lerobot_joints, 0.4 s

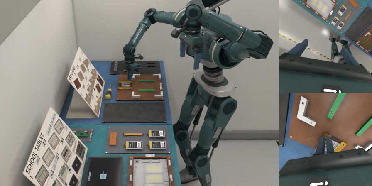R joints 71 71 -104 106 74 -62 -162, 374 -364 47, 0 0 -100, -37 93 0, 8. L joints 160 61 -126 93 -58 115 -151, 360 379 521, 0 0 -100, 0 -100 0, 110. Torso joints 472. Base. Camera 960 1428 1109, -29 -80 -53, -94 34 0
{"right_j1.pos": 71.4, "right_j2.pos": 71.4, "right_j3.pos": -103.7, "right_j4.pos": 106.5, "right_j5.pos": 73.7, "right_j6.pos": -62.2, "right_j7.pos": -161.8, "right_grip.pos": 7, "left_j1.pos": 159.6, "left_j2.pos": 61.2, "left_j3.pos": -126.4, "left_j4.pos": 93.4, "left_j5.pos": -58.2, "left_j6.pos": 115.3, "left_j7.pos": -151.0, "left_grip.pos": 100, "t1.pos": 472.4, "forward.pos": 0.0, "left.pos": 0.0, "turn_left.pos": 0.0}

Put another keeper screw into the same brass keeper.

{"right_j1.pos": 71.0, "right_j2.pos": 71.0, "right_j3.pos": -103.8, "right_j4.pos": 106.0, "right_j5.pos": 73.5, "right_j6.pos": -61.7, "right_j7.pos": -161.8, "right_grip.pos": 0, "left_j1.pos": 159.6, "left_j2.pos": 61.2, "left_j3.pos": -126.4, "left_j4.pos": 93.4, "left_j5.pos": -58.2, "left_j6.pos": 115.3, "left_j7.pos": -151.0, "left_grip.pos": 100, "t1.pos": 472.4, "forward.pos": -0.1, "left.pos": 0.0, "turn_left.pos": 0.0}
